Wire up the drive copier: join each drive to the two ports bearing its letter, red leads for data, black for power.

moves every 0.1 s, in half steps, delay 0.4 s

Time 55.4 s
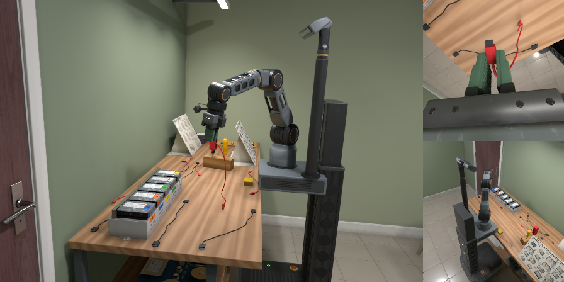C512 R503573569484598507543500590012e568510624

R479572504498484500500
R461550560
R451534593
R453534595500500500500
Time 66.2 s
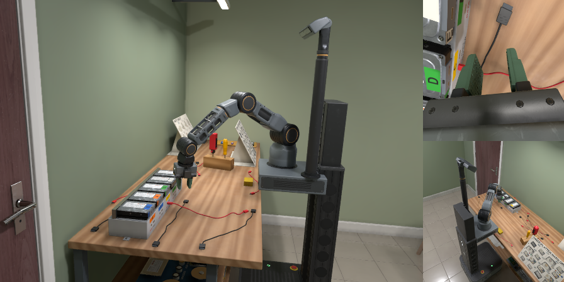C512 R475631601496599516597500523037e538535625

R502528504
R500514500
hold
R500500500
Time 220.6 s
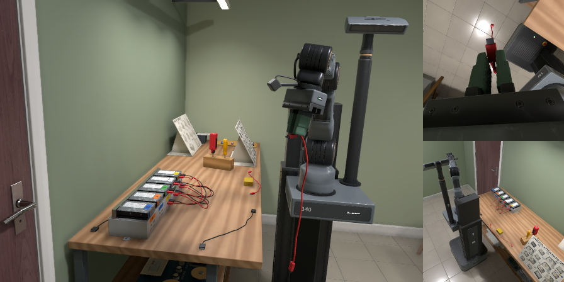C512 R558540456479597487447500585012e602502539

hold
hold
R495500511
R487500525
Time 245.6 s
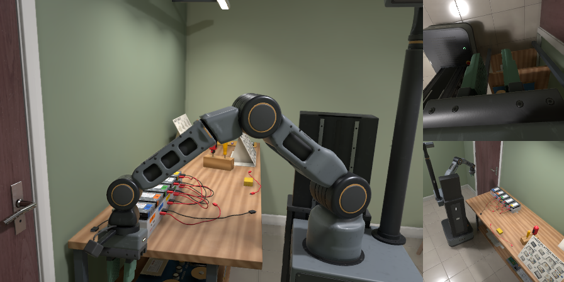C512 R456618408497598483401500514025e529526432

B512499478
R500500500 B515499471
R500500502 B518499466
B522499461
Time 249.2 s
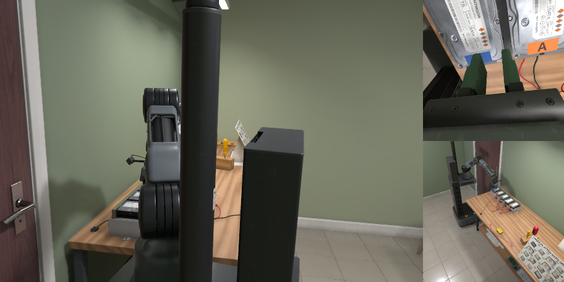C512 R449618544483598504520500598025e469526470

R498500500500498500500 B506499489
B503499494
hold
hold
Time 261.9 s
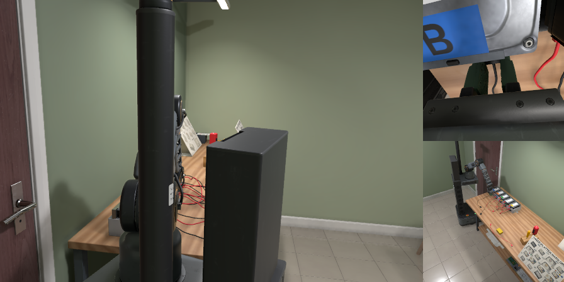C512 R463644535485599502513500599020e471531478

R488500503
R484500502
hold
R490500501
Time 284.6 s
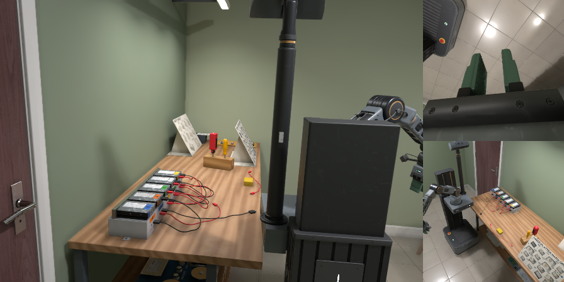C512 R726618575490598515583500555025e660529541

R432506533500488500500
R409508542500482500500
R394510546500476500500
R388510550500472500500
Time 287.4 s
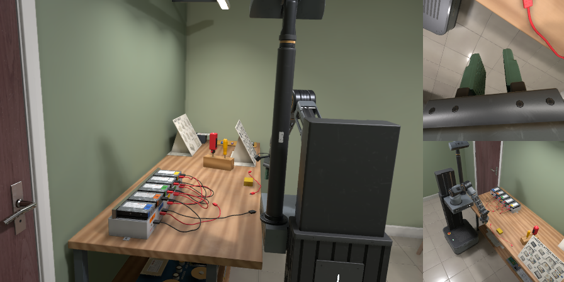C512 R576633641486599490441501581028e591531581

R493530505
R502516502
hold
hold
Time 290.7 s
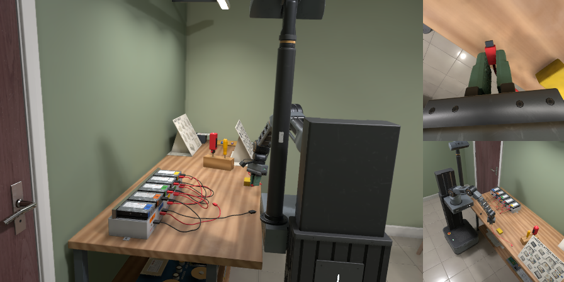C512 R563637649486598489434499575012e585541585

R434414531519500512500
R420426527521500512500
R407438520519500512500
R398454511517500510500
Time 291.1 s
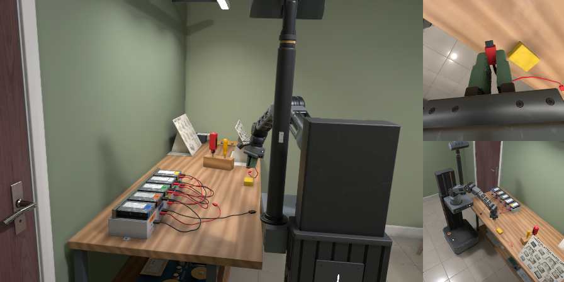C512 R555615656480598500434487574012e584533581

R393474502513500508500
R390490494509500505500
R391498484
R399506464498502500500
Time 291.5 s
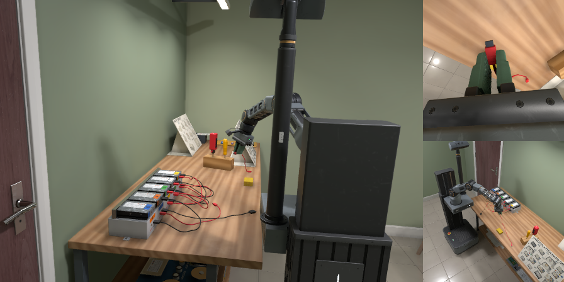C512 R535601661472595513436471571012e577531577

R414510442492502497500
R439514417487504494500
R465514397483508494500
R489514388481512492500
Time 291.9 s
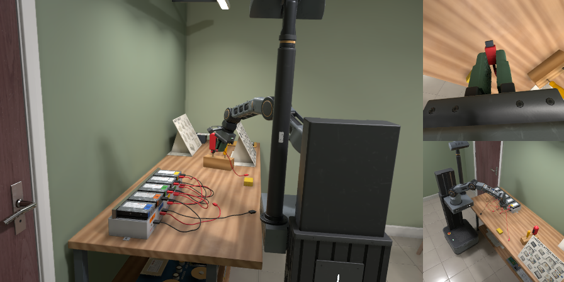C512 R511600656471594517437468571012e567536576

R505514386479514490500
R517514389479514490500
R527514388479514492500
R533512389481516492500
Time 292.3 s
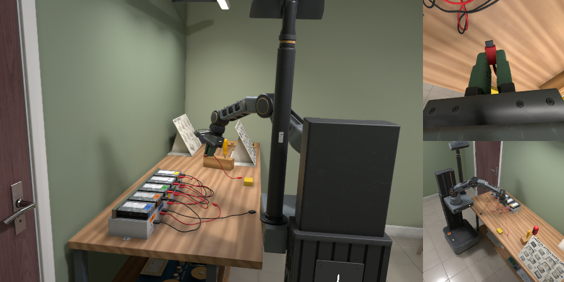C512 R502604635476597507440479577012e562529567

R536512391487518492500
R540512394491518495500
R544510396494518497500
R550508399498520498500
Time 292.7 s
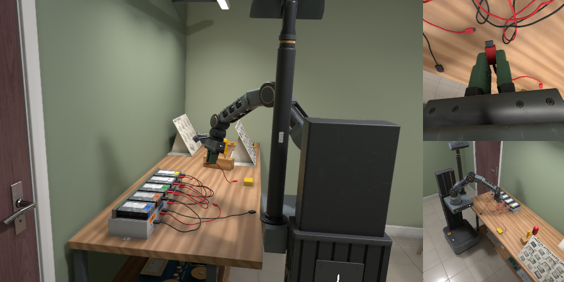C512 R507607611482598496449495586012e565518557

R552508399500520500500
R547508401498518500500
R544508400498518500500
R534508395500520498500
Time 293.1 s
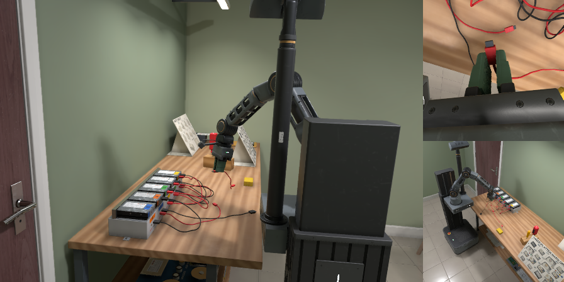C512 R517609588484599494462499592012e572507544

R524508392500520498500
R510508392498520500500
R494510393498520500500
R478510393500518500500
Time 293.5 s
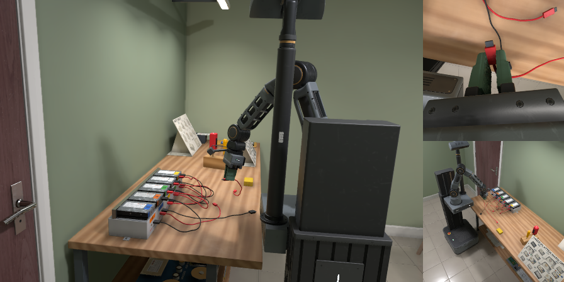C512 R526611566483599497476499597012e581501531

R461512399500516500500
R442514409498516500500
R424516421498516500500
R408522443498516500500
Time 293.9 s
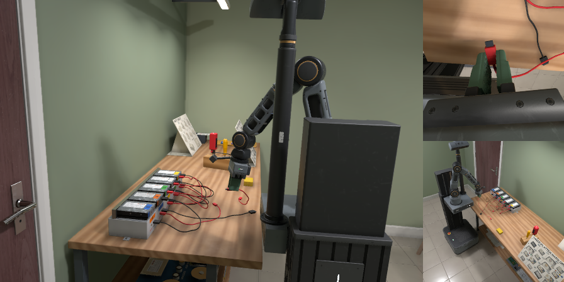C512 R526613542483599500491499600012e584498523

R395524466500514502500
R388526489500512502500
R389528505500512500500
R392536514500510500500
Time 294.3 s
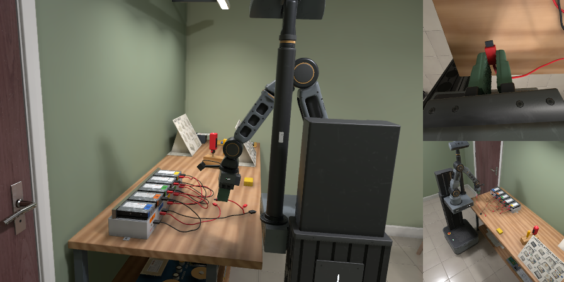C512 R511617525484599501503499600012e572502519

R396546514500506502500
R408562514
R420574513
R434576513
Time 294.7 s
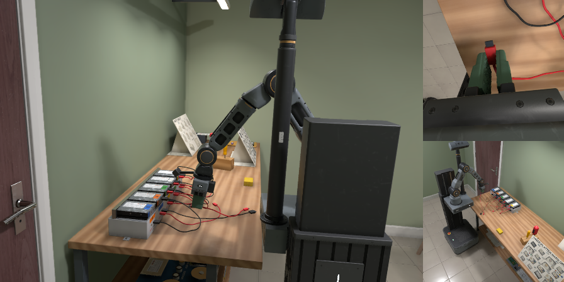C512 R487623524485599503512499599012e553513519

R449568510
R461542508
R471516507
R481504506
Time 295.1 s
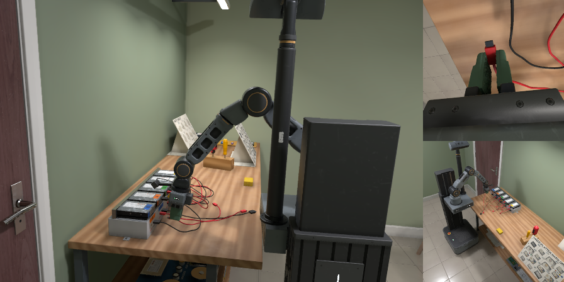C512 R470638526484599503513499599012e538529520

R492502503
R496500502
hold
hold
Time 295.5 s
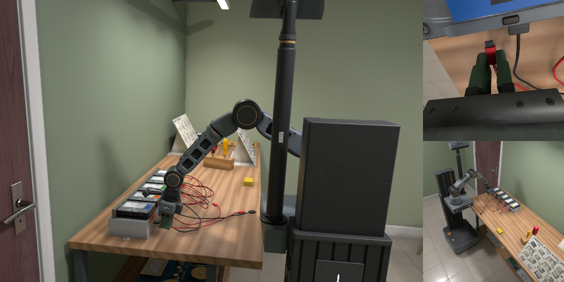C512 R464644527484599503513499599012e533536521

hold
R496500504500498500500
R491500507
R485500506
R481500504
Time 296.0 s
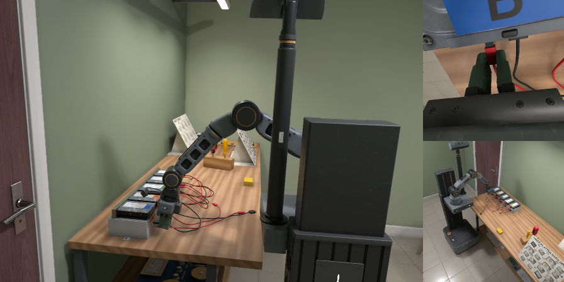C512 R463644527484599503513499599012e533536521

R484500502
R486500502
R490500503
R490500501
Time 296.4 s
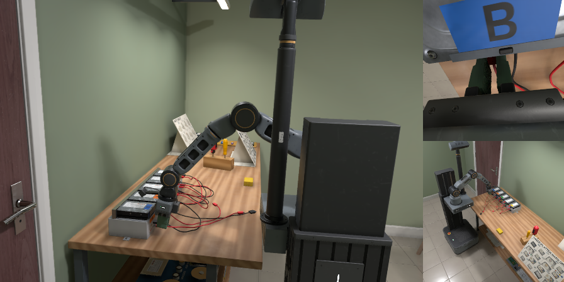C512 R460644528484599503512499599012e532539521

R488500501
R484500502
hold
hold
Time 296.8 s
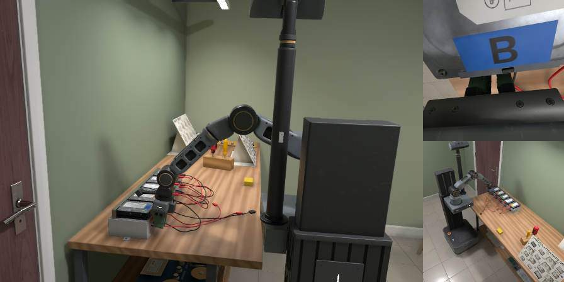C512 R458644529484599503512499599012e531541522

R488502501
hold
hold
R484500500
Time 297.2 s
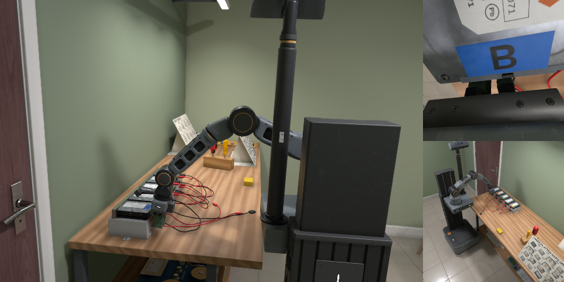C512 R457644529485599503512499599012e530541522

R480500502
hold
hold
R490502501
R496502500
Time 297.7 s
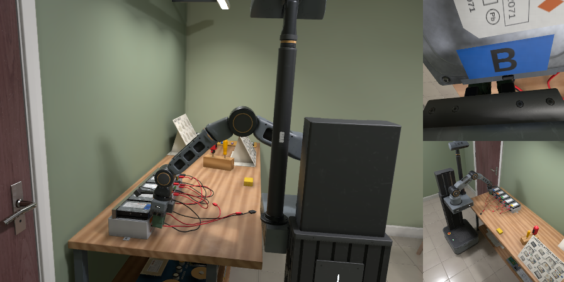C512 R456644529485599503512499599012e530542522

R500500498
R504500498500498502500
hold
R506500497
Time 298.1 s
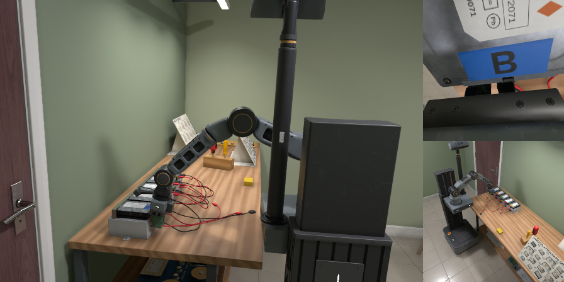C512 R456644529484599503512499599012e530542522

hold
hold
R506500497500500498510
R506500497500500498505
hold
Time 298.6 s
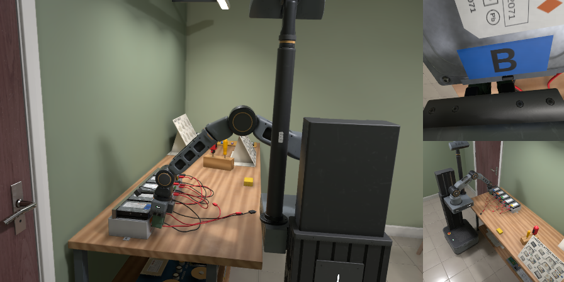C512 R456644529483598503512499599012e531541522

hold
hold
hold
R500492500
R502482500
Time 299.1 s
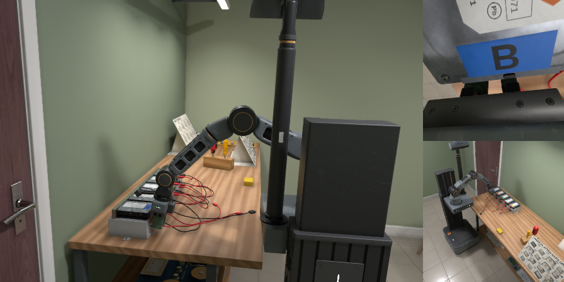C512 R457644529483599503512499599017e531541521

R510462499500504500520
R520440498500512500500
R540428505500524500500
R564434519500540500500
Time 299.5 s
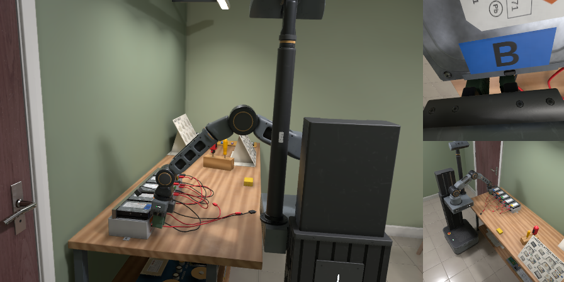C512 R457642529484599503512499599017e531540521

R582452538500554500500
R589478550500562500500
R590498559500566500500
R588508560500568498500
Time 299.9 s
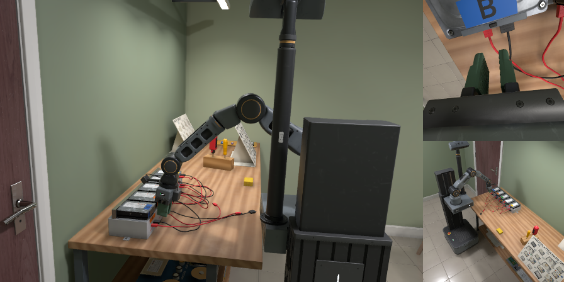C512 R466628530484599506530499595027e540526521

R586510558500570498500
R582510556500570500500
R582510556500570500500
R582510556500572500500
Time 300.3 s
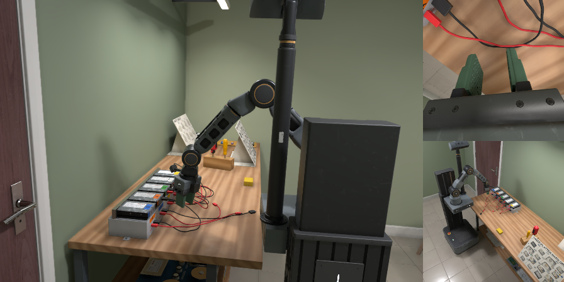C512 R485626543488599512571500570037e549516525

R580510553500572498500
R580510553500572498500
R580510553502572500500
R582510554502570500500
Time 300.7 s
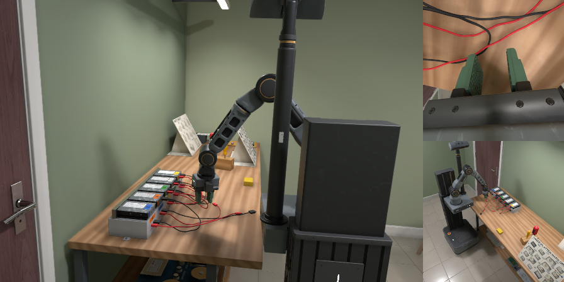C512 R503628555496599516597500524037e555513530

R584510556500568500500
R586510558500566498500
R590510559500564498500
R590512559500560500500
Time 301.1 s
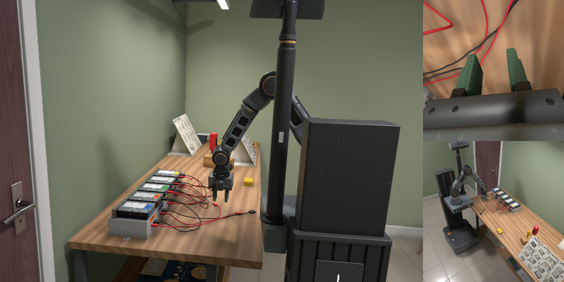C512 R521631567505599516595500470037e560511537

R580524553502552500500
R564540541502540498500
R539544527500524498500
R517536512500510500500
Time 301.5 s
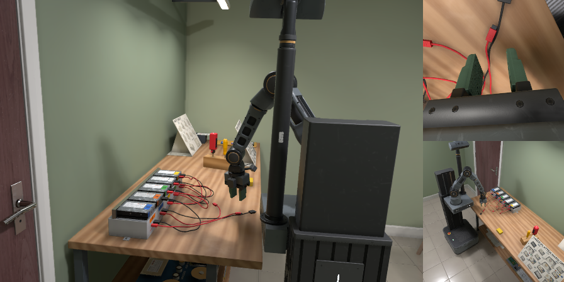C512 R540633580512599511570500429037e567511546

R502522502
hold
R498502500
hold
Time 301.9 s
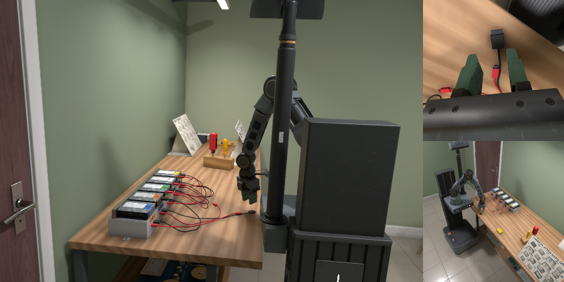C512 R550642586514599509554500416037e567516554

hold
R500504498500502500492
R500510496
R501520494500504500500
R501530492500508500500
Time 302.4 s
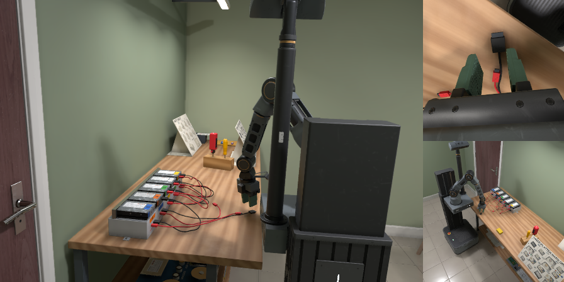C512 R550643586514599509554500416037e566516555

R501534492
R501532494500504500500
R500524496
R500514500
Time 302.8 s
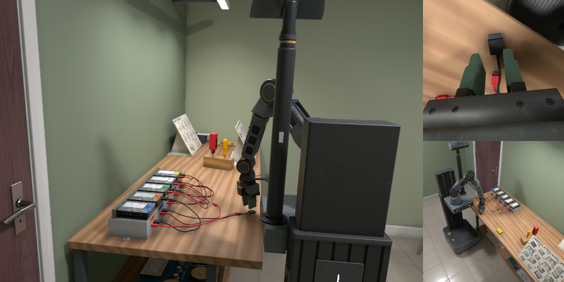C512 R550647585515599509551500414029e563519557

hold
R502502500
hold
R500502500500500500471
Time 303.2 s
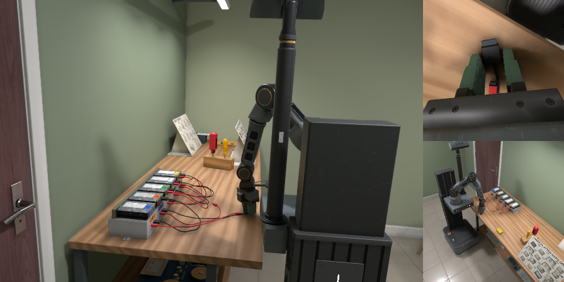C512 R550652584515599508549500413029e561523559

hold
hold
hold
hold
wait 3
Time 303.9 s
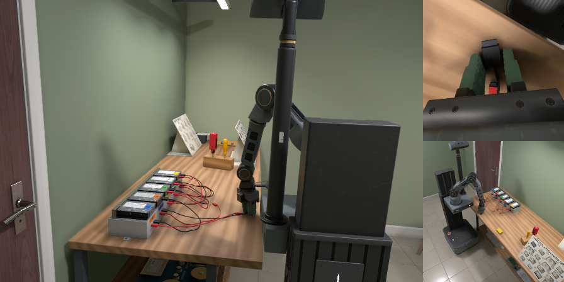C512 R550652584515599508549500413024e561523559

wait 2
R498492498
R493482491
R475474469
R458470447
R442470427
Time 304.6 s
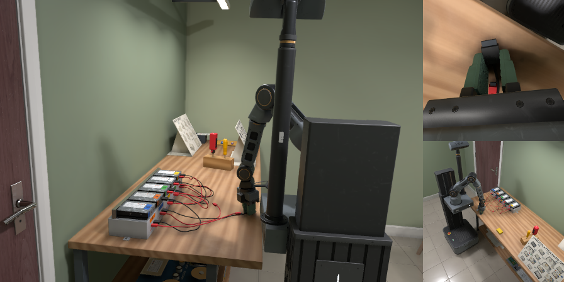C512 R550652584515599508549500413020e561522559

R433472416500498500500
R432476412498484500500
R435476416498466500500
R440476425498446500500
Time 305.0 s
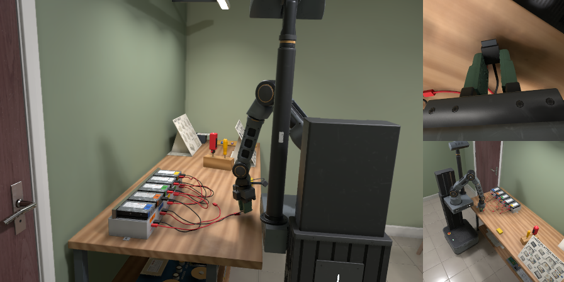C512 R541646573515599509549500413020e558518549

R443476433498434500500
R448474442498428500500
R450470448500426500500
R453468454500424500500
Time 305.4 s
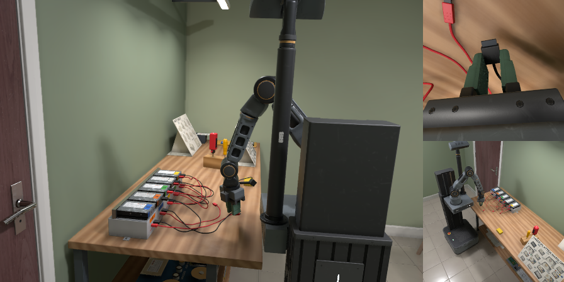C512 R527640555513598512569500428020e555514535

R454468459498424500500
R454468463498424500500
R450468466498424500500
R445470470498424500500
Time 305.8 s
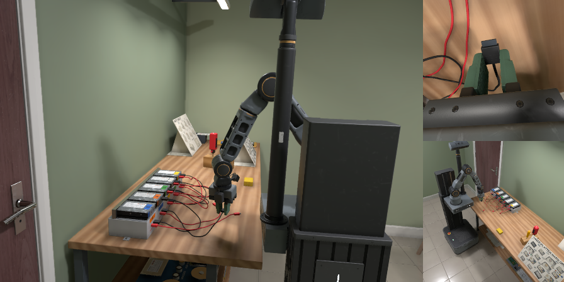C512 R516634543505598517597499476020e556511525

R442474477500424500500
R435478485500424500500
R430482492500424500500
R426488500500424500500
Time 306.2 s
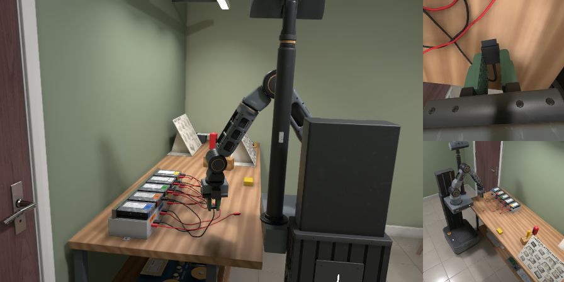C512 R505627535495599516594499533020e558510521

R423494505498424500500
R418508509498428500500
R414522510500434502500
R422536509502454502500
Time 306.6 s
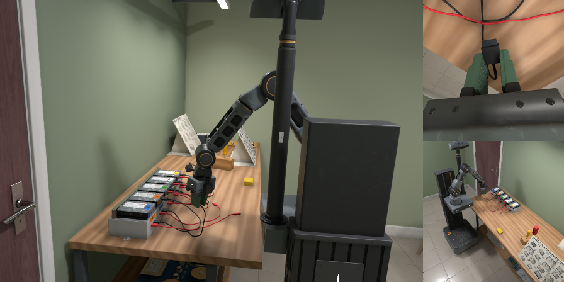C512 R490623533487599511561499579020e554512521

R437544509500474500500
R455532507500488500500
R469512505
R484500502
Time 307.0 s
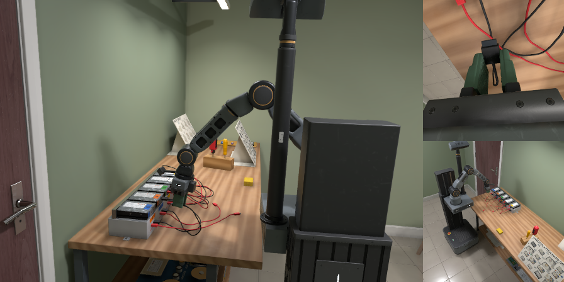C512 R472627534484599504519499598020e543522523

R492500501
hold
hold
hold
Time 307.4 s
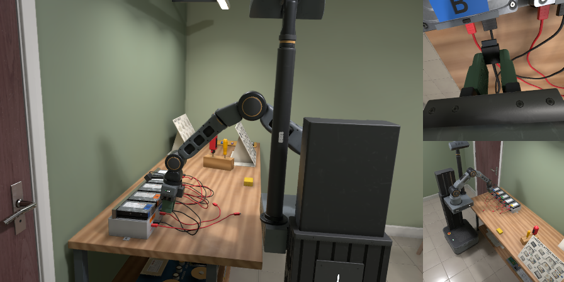C512 R464631535484599503514499599020e538529524

hold
R496500500500498502500
R492500501498496502500
R488500503
R483500504
R484500502
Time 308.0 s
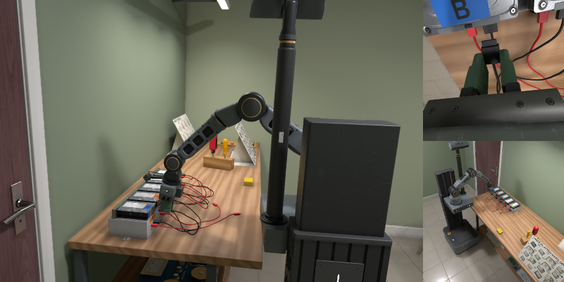C512 R464631536484599503514499599020e538529524

R488500501
R490500501
R490498501
R488500503
